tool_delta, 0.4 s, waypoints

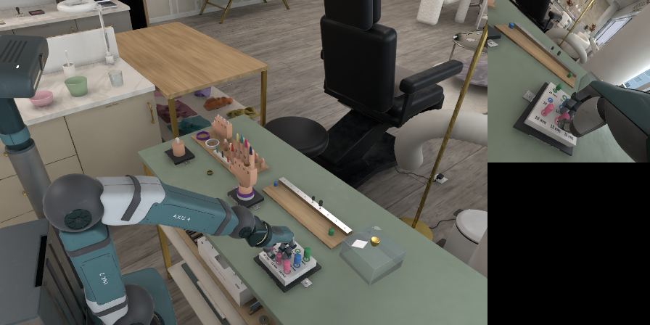R 86 808 667, 5 100 2, 90 -6 44, 9, tips 15 35 124, 24 58 126, 6 59 125. Camera 870, -1 59 81, 100 1 0

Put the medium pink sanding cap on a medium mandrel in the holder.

R502513482500500500507t500497500i500504500m500504500
